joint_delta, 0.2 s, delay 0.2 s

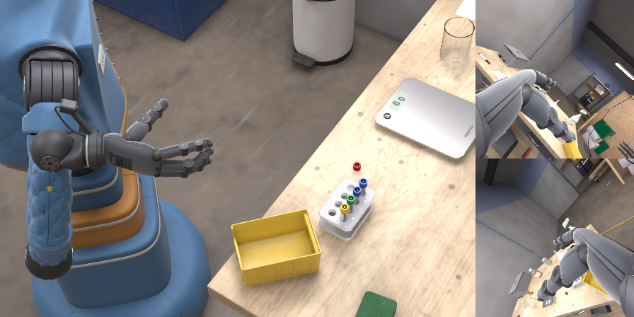R joints -12 47 92 141 83 -82 103, 296 -488 402, 86 50 -6, 50 -86 -11, 96, tips 17 -13 122, 29 106 124, 6 107 125, -18 107 121. L joints 46 13 5 137 64 -84 85, 428 109 403, 3 -100 -7, -99 -3 -10, 96, tips 17 13 122, 29 -106 124, 6 -107 125, -18 -107 121. Torso joints 368. Camera 314 -1375 1409, 5 62 -78, 98 -17 -7

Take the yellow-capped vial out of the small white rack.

R545507434478485489483500 L499500500500500500500500
